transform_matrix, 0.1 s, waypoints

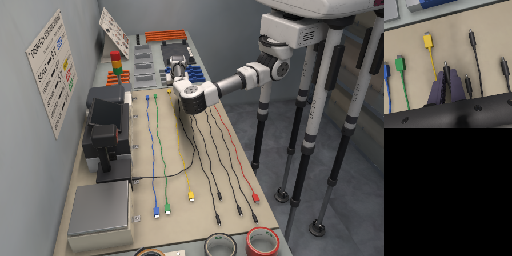R 457 -456 874, -14 -42 -90, -95 32 -1, 10. Base. Camera 1072 865 1649, -38 -72 -57, -88 48 -2
matrix: -0.293 -0.946 -0.136 0.457 -0.850 0.323 -0.416 -0.456 0.437 -0.006 -0.899 0.874; gripper: 0.010
base: 0.000 0.000 0.000

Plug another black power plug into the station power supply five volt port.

matrix: -0.187 -0.979 -0.084 0.485 -0.880 0.205 -0.429 -0.426 0.437 -0.006 -0.899 0.904; gripper: 0.000
base: 0.000 0.000 -0.001
